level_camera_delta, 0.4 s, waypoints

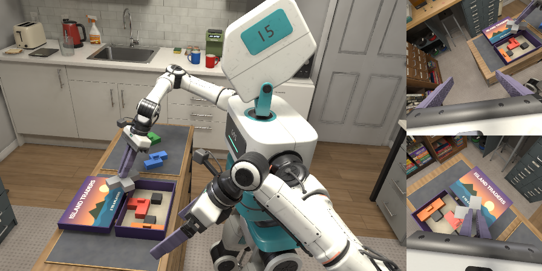R -260 702 880, -35 90 -26, -59 0 81, 11. L -44 553 484, -58 81 12, 37 13 92, 128. Base. Camera 854, 3 51 86, 100 -5 0

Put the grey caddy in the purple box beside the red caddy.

R517503445499449500489 L500500500 B500500500
